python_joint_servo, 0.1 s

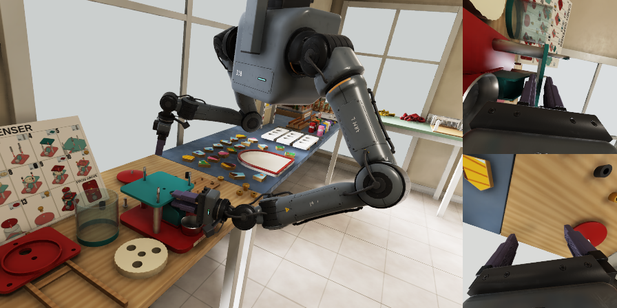R joints -31 1 14 134 14 -97 -1, 256 -368 98, 10 -13 -99, 42 90 -8, 94. L joints -4 49 -65 105 29 22 -62, 349 90 111, 70 -71 0, 0 0 100, 20. Torso joints 641. Base. Camera 632 794 550, -50 -79 -35, -86 50 12
right.servo_j([-0.550, 0.012, 0.245, 2.340, 0.246, -1.689, -0.009])
right.gripper.move(0.094)
left.servo_j([-0.074, 0.850, -1.131, 1.834, 0.504, 0.385, -1.083])
left.gripper.move(0.020)
torso.move(0.641)
base.move(0.000, 0.000, 0.000)

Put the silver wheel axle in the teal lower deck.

left.servo_j([-0.115, 0.892, -1.130, 1.851, 0.534, 0.420, -1.078])
